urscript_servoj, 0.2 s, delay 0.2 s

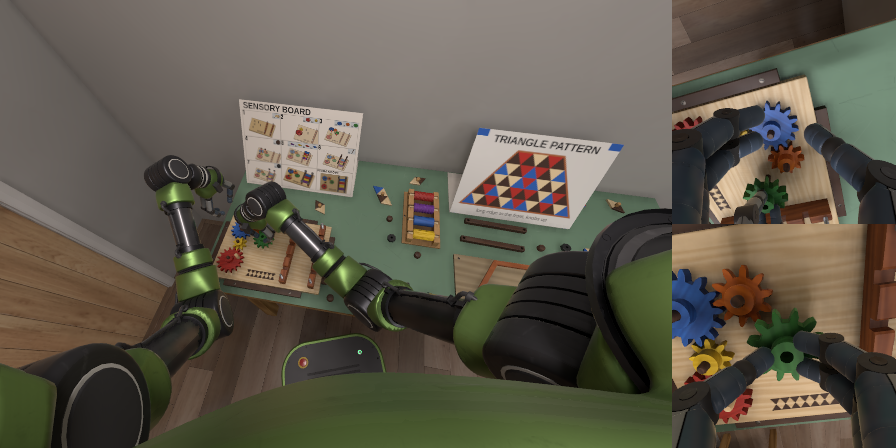R joints -38 21 83 20 -70 149, 509 164 79, -1 0 -100, -36 -93 0, 15, tips 0 -16 144, 12 16 145, -12 16 146. L joints 11 19 94 30 -86 134, 615 269 125, 0 0 -100, 77 -64 0, 31, tips 0 25 146, 12 -23 147, -12 -24 147. Torso joints 650. Base. Camera 99 -9 838, 48 -8 -88, -16 -99 0
servoj([-0.6698, 0.3726, 1.4441, 0.3566, -1.2157, 2.5940]) # right
rq_move(225) # right
set_thumb([0.000, -0.016, 0.144]) # right
set_index([0.012, 0.016, 0.145]) # right
set_middle([-0.012, 0.016, 0.146]) # right
servoj([0.1922, 0.3309, 1.6439, 0.5247, -1.4979, 2.3433]) # left
rq_move(192) # left
set_thumb([0.000, 0.025, 0.146]) # left
set_index([0.012, -0.023, 0.147]) # left
set_middle([-0.012, -0.024, 0.147]) # left
set_torso([0.650])
set_base([0.000, 0.000, 0.0000])

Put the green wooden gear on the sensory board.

servoj([-0.6701, 0.3702, 1.4297, 0.3584, -1.1995, 2.5879]) # right
rq_move(255) # right
set_thumb([0.000, -0.005, 0.140]) # right
set_index([0.012, 0.005, 0.142]) # right
set_middle([-0.012, 0.004, 0.142]) # right
servoj([0.1914, 0.3303, 1.6447, 0.5244, -1.4977, 2.3440]) # left
set_index([0.012, -0.024, 0.147]) # left
set_base([0.000, 0.000, 0.0002])
